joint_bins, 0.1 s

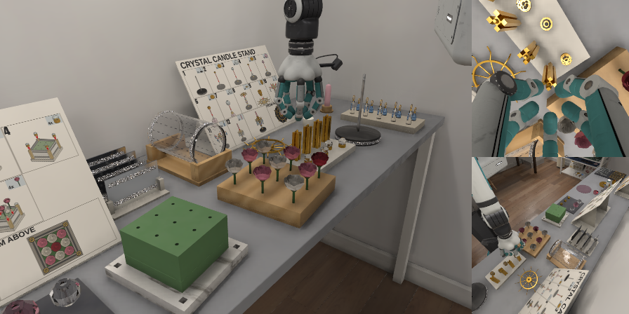R joints 33 44 117 0 19 -106, 431 -245 152, 0 0 -100, 30 95 0, 31, tips 0 -27 146, 22 -7 145, 13 18 145, -13 18 145, -21 -7 145. Torso joints 880. Base. Camera 214 624 431, 38 -83 -41, -91 -40 -3

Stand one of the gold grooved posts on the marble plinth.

128 128 128 128 128 128 48 128 123 131 137 125 132 133 135 132 123 135 132 120 125 132 128 128 128 128
